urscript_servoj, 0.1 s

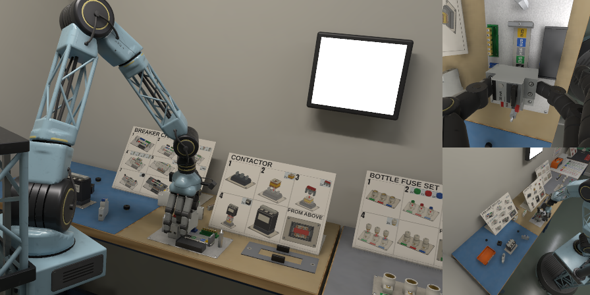R joints -42 21 -50 131 47 30 115, 584 5 96, 22 8 -97, -91 -34 -23, 59, tips 0 -44 175, 30 94 176, 0 39 178, -30 95 177. Torso joints 489. Base. Camera -426 -976 680, 74 63 -23, 66 -74 11
servoj([-0.7337, 0.3711, -0.8779, 2.2861, 0.8133, 0.5314, 2.0137])
rq_move(156)
set_thumb([0.000, -0.044, 0.175])
set_index([0.030, 0.094, 0.176])
set_middle([0.000, 0.039, 0.178])
set_ring([-0.030, 0.095, 0.177])
set_torso([0.489])
set_base([0.000, 0.000, 0.0000])

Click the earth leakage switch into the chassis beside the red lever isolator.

servoj([-0.7085, 0.3923, -0.8437, 2.2919, 0.8511, 0.5147, 1.9851])
rq_move(181)
set_thumb([0.000, -0.011, 0.166])
set_middle([0.000, -0.012, 0.157])
set_base([0.000, 0.000, 0.0002])
